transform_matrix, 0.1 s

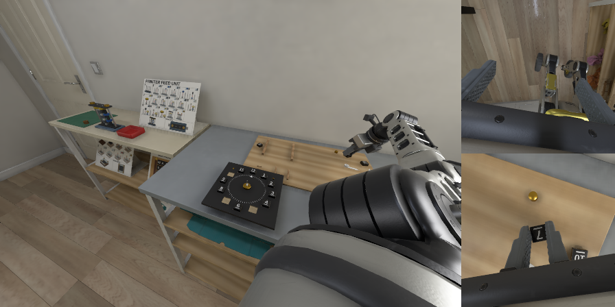R 76 -833 50, 37 -31 -87, -61 -79 2, 21. L 360 280 317, 0 0 -100, 0 -100 0, 110. Base. Head -49 34. Camera 98 -67 427, 54 -62 -57, -75 -66 0
right matrix: 0.696 -0.615 0.371 0.076 -0.530 -0.788 -0.313 -0.833 0.485 0.021 -0.874 0.050; gripper: 0.021
left matrix: 1.000 0.001 0.000 0.360 0.001 -1.000 0.001 0.280 0.000 -0.001 -1.000 0.317; gripper: 0.110
base: 0.000 0.000 0.000
head: -0.851 0.601

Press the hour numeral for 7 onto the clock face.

right matrix: 0.834 -0.438 0.336 0.096 -0.370 -0.895 -0.247 -0.786 0.409 0.082 -0.909 0.065; gripper: 0.000
left matrix: 1.000 0.001 0.000 0.360 0.001 -1.000 0.001 0.279 0.000 -0.001 -1.000 0.317
